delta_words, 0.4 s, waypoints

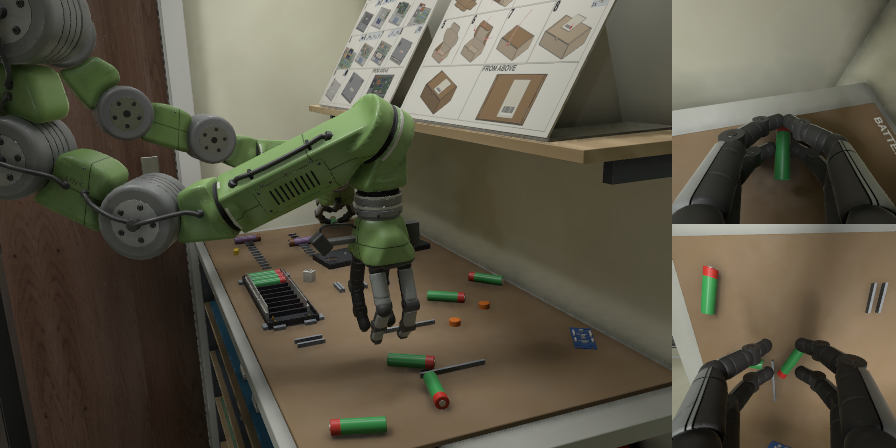R 44 335 750, 0 100 0, -32 0 95, 25, tips 18 -20 146, 18 20 147, -18 20 146, -18 -21 147. L -26 382 1574, -9 69 71, 99 1 11, 0, tips 18 5 147, 18 -7 147, -18 -16 147, -18 14 147. Base. Camera 1279, -1 25 97, 100 5 0

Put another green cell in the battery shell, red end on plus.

R right 0 tipaway 0 close 1t500502500i500501501m500499500r500500500 L left 20 up 20 near 30 tipaway 0t500497499i500507498m500505498r500495498 B500500500
